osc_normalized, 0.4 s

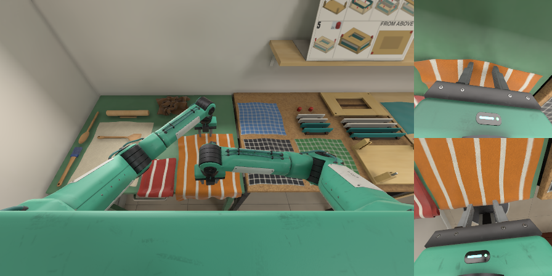R 360 -11 853, 0 0 -100, 5 -100 0, 46. L 645 9 794, -1 0 -100, 5 -100 0, 46. Base. Head 0 55. Camera 126 0 1507, 57 0 -82, 0 -100 0

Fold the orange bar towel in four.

[0.000, 0.000, 0.000, 0.000, 0.000, 0.000, 0.16, 0.232, -0.001, -0.001, -0.001, -0.008, -0.001, 0.17, 0.000, 0.000, 0.000, 0.000, 0.000]
